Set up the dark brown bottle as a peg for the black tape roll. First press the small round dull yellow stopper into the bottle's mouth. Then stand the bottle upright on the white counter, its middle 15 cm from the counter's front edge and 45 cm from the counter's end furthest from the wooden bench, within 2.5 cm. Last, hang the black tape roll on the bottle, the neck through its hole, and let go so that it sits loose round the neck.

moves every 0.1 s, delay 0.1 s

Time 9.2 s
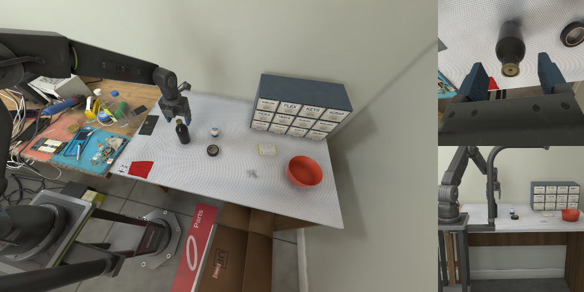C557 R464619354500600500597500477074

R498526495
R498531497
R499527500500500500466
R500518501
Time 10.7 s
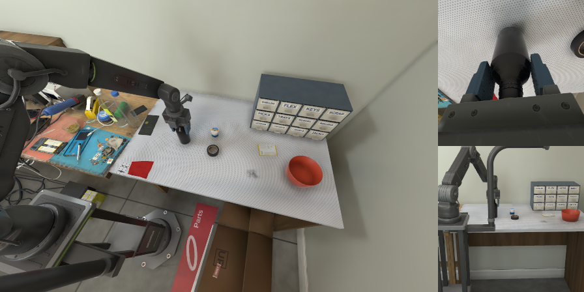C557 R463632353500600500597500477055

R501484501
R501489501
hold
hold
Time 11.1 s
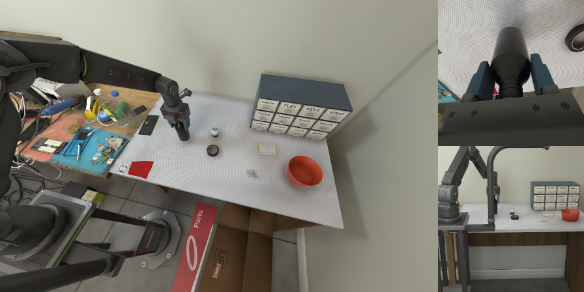C557 R464625353500600500597500477055

hold
R508496495500499500500
R518492488500497500500
R531491480501494500500
R539494474500492500500
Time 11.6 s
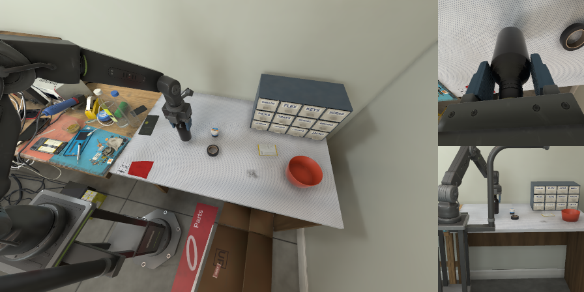C557 R467624351500600500598500479055

R544497469500491500500
R545499468500490500500
R546500469500489500500
R547501471500489499500
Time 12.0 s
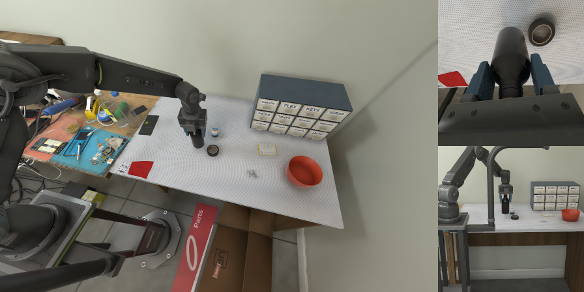C557 R485622339499600501600501492055

R546500471500490499500
R545500471500490499500
R544505472500491500500
R541512475499493500500
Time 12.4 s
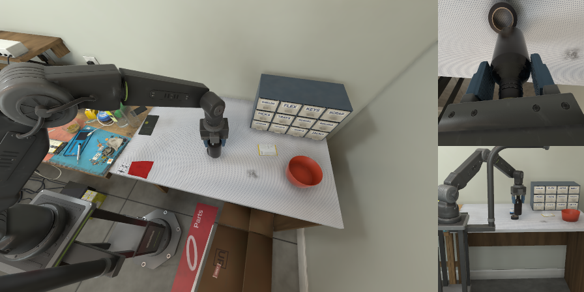C557 R504622327500600501600500508055

R530519481499495500500
R518522489500498499500
R508519495
R503513498
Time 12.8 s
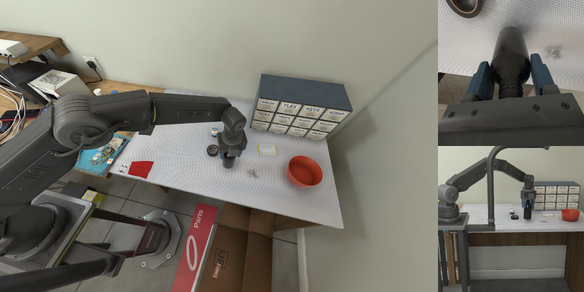C557 R517629318499600500599501515055

hold
R499502500
hold
hold
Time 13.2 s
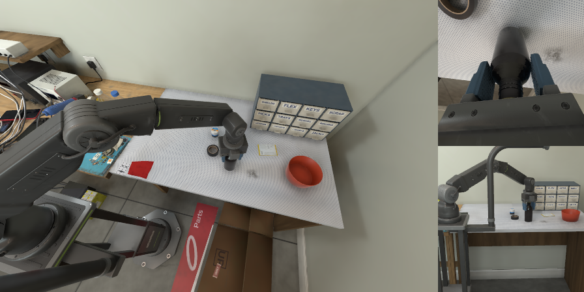C557 R518632318500600500599500515055

R499501500500500501525
hold
R500501500500500500500
hold
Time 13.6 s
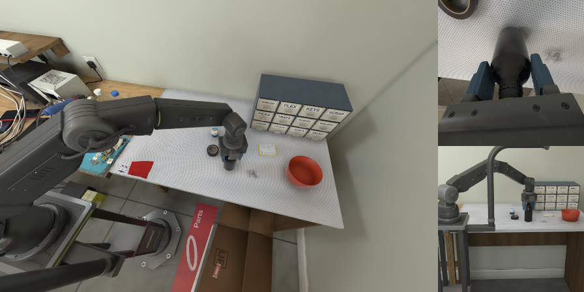C557 R518632318500600500599500515057

hold
R500500500
R500498500
R499488501
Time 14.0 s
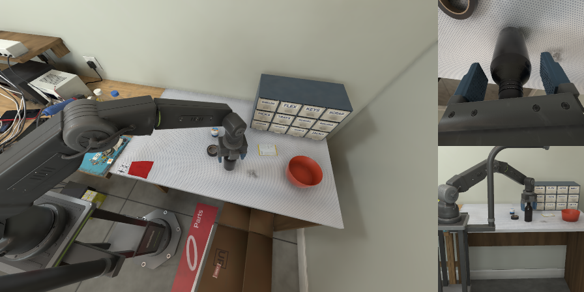C557 R518633318500600500599500515080

R498475503
R494464507
R489461512
R479470521
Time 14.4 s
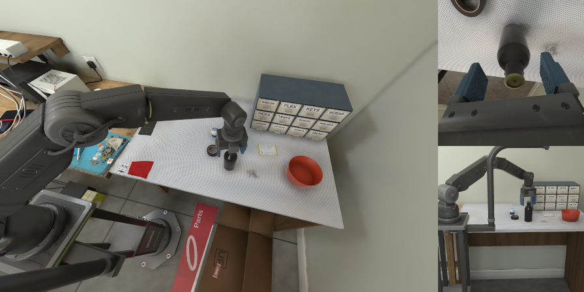C557 R516621320500600500599500515080

R471484528
R468504530
R471521528
R478538520
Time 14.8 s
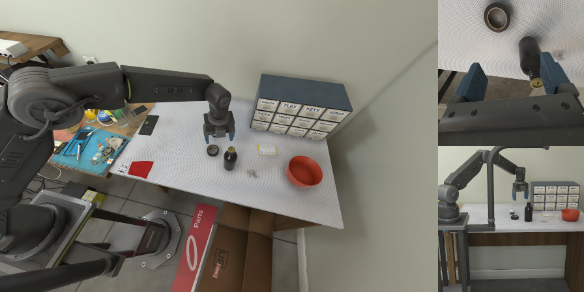C557 R505618331500600500599500515080

R485547512
R491549505
R495544502
R499533501
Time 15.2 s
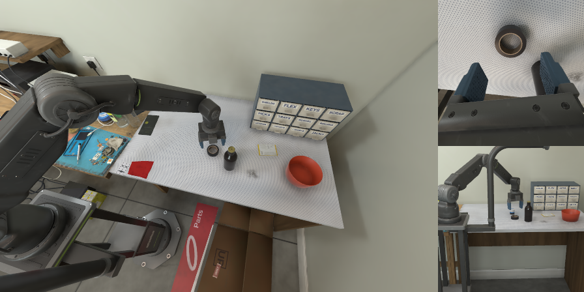C557 R499637336500600500599500515080

R500521502
R501510501
hold
hold
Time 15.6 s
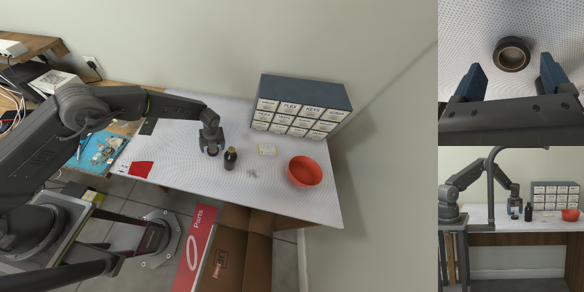C557 R499645336500600500599500515080

hold
R501508501
R501517501
R500520501
R500516501500500500460
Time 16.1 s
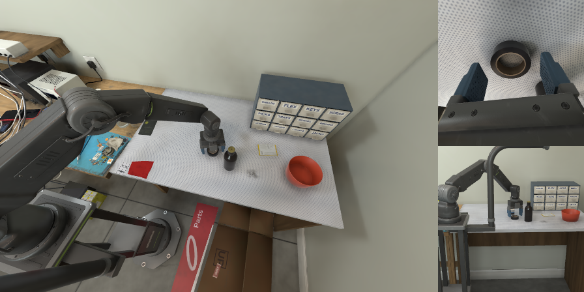C557 R499649336500600500599500515080

R500510500
R500505499
hold
hold
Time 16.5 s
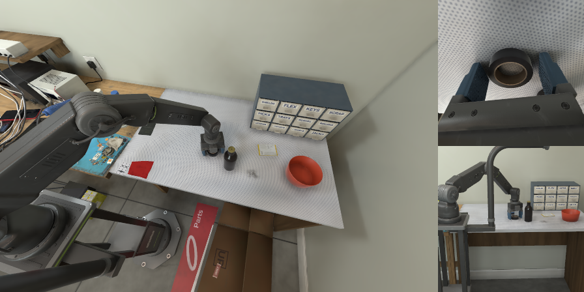C557 R499653336500600500599500515072

hold
hold
hold
hold
R499488501
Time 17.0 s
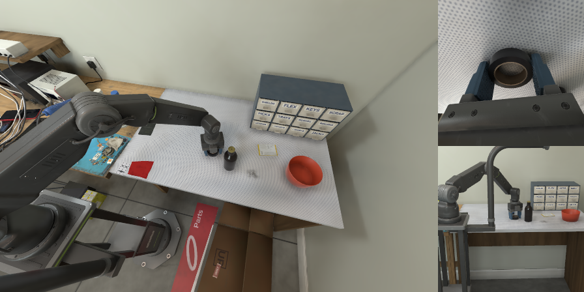C557 R499653336500600500599500515056

R499476501
R499467501
R498467500
R498478500
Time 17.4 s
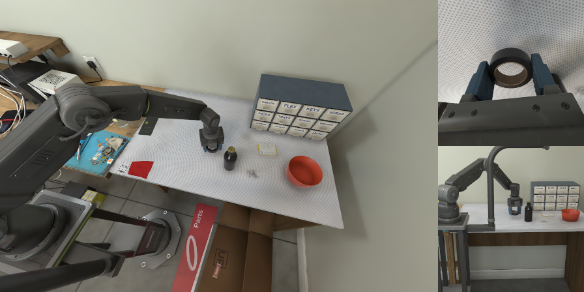C557 R499643336500600500599500515056

hold
R500500499
hold
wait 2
R502486500
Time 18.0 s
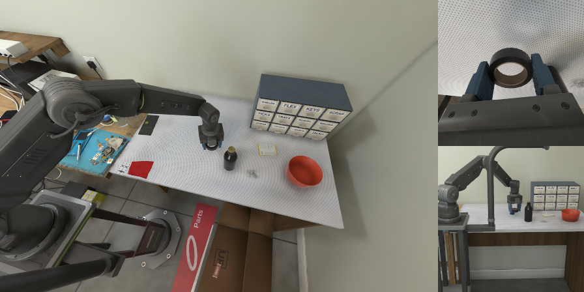C557 R498639336500600500599500515056

R503471500
R507456497
R510451491
R519455483
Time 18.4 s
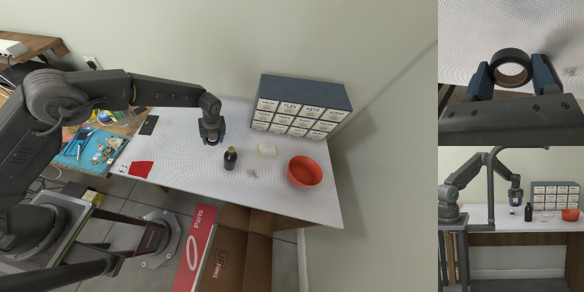C557 R500626335500600500599500515056

R528466475
R535480468
R536491466
R528499473
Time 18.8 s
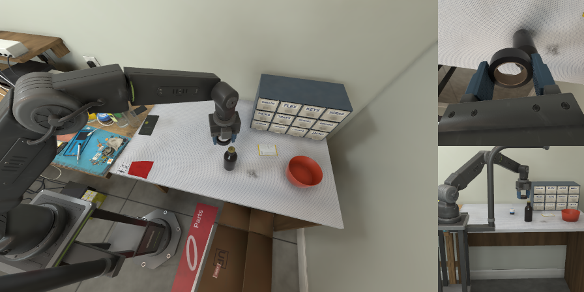C557 R512613324500600500599500515056

R517502482
R507502492
R503500497
hold
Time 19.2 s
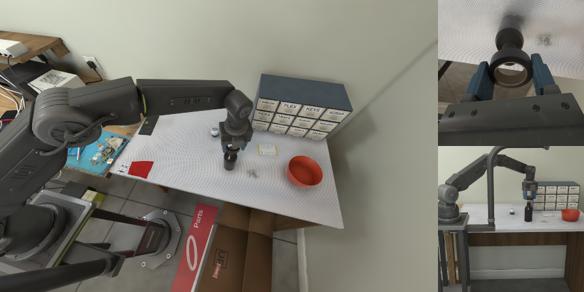C557 R519613318500600500599500515056

hold
R498510499
R496519499
R497525499
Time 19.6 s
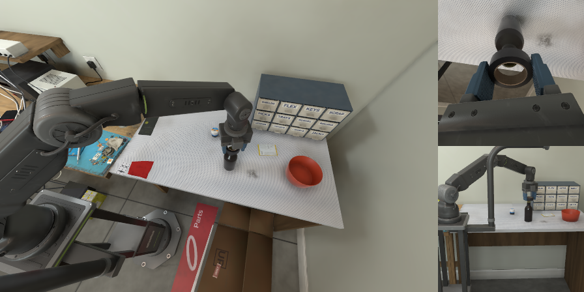C557 R518616317500600500599500515056

R498524500
R499520500
R500514500500500500520
R500508500
